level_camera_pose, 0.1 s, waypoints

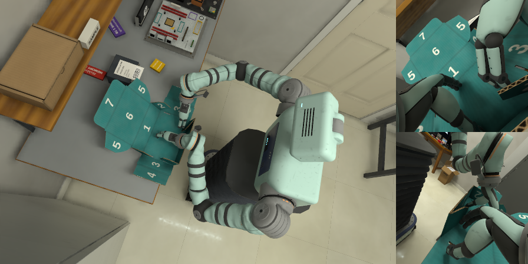R 146 1113 398, 12 99 -8, -31 -4 -95, 48, tips 13 9 104, 17 70 105, 3 70 106. L 76 1128 310, -2 100 7, 95 4 -31, 81, tips 13 11 102, 18 -89 104, 4 -90 105. Base. Camera 1961, 18 94 29, 98 -19 0
R536778350512599492469496405048t500500500i500500500m500500500 L519782327498600507595504469081t500500500i500500500m500500500 B500500500

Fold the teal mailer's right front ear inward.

R536779350511599492469496405048t500499500 L519784327498600507595504469073t498494501i500501501m501508502
